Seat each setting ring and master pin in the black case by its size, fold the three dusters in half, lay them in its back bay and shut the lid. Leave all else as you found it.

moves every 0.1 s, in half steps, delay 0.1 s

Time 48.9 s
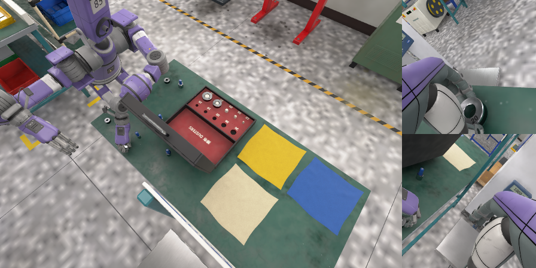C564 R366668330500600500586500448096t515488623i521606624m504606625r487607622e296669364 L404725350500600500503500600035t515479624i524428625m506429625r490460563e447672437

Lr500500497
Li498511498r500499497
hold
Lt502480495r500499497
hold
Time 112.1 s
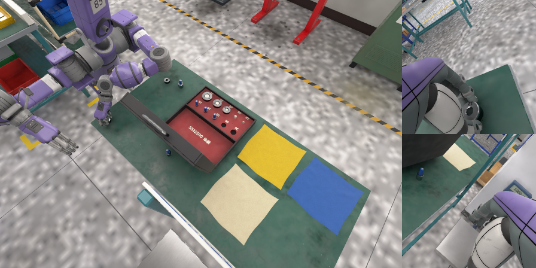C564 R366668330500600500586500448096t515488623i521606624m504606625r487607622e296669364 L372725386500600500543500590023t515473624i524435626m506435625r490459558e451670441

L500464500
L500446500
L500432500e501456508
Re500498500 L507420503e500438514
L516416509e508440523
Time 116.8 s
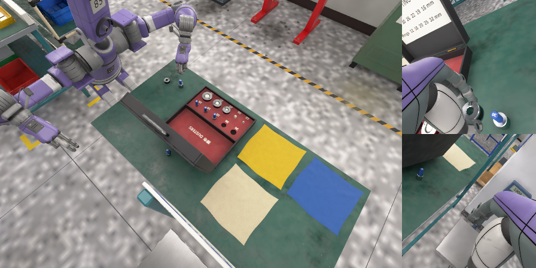C564 R367668330501600499586499448096t515489623i523603625m506605625r490540566e295669365 L474695449500600500521500598022t516473624i524435626m506436625r490457555e470672540

R521528492491502483500t500513500i500489500m500488500
R525532492488502480500t500512500i500488500m500488500
R529536491484502476500t500513500i500487500m500488500
R531540491483502472500t500513500i500488500m500488500 Lt501483495m500506498
R532540488483502472500t500511500i500488500m500488500
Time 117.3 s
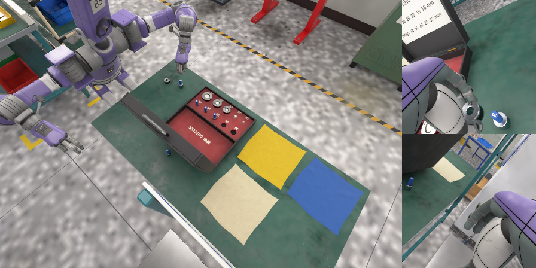C564 R373676327517598489583480448060t515508624i524581625m506585625r490540566e288673370 L474695449500600500521500598022t516473624i524435626m506436625r490457555e470672540

R532540488483502474500t500510500i500495500m500488500
R533542490483502474500t500509500i500495500m500495500
R529538491485502474500t500502500m500495500
R525532492486500478500t500503500
R521526492489500484500t500503499i500498499m500496499
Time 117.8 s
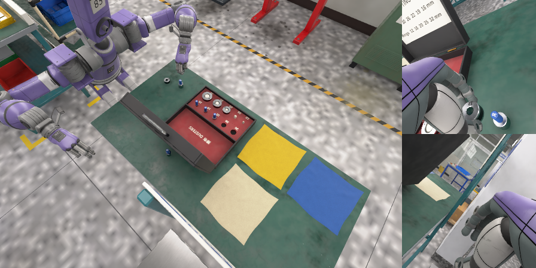C564 R383686324539588474574453451033t515523624i524570625m506572625r490540566e280674377 L474695449500600500521500598022t516473624i524435626m506435625r490457555e470672540

R515520495492500487500t501515497i499493499m500493498r500500498
R510512498494500491500t500502500i500499500m500499500r501500500
Rt501508498i499496499m500496499r500500499
Rt499493502i500504501m500504501r500500501
R500500500m500503501
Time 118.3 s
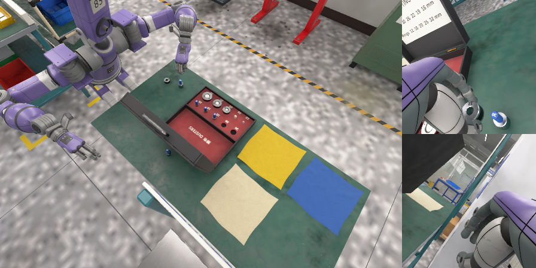C564 R387691322548582468568443455021t515530623i523565625m506566625r491540565e280675378 L474695449500600500521500598022t516473624i524435626m506435625r490457555e470672540

hold
Rt500498500
hold
R504498501506500497500
R509498507513500492500e503506495
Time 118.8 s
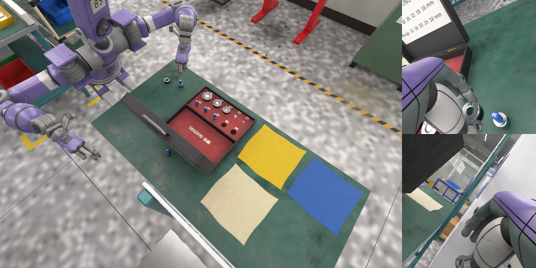C564 R387690323549582470568443454029t515525624i523569626m506569625r490540566e280675378 L474695449500600500521500598022t516473624i524435626m506435625r490457555e470672540

R515496514520500486500e503508495
R520490519529500479500
R524486522538500473500
R529484525547500469500
R533476529557500464500
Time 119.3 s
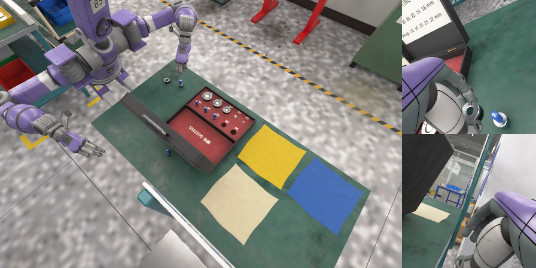C564 R393688328563577490558445439029t515525624i523569626m506569625r490540566e281676377 L474695449500600500521500598022t516473624i524435626m506435625r490457555e470672540

R533468529564502460500
R535460528574502457500
R533452525580502456500
R529446517587502454500
R526440508595502451500
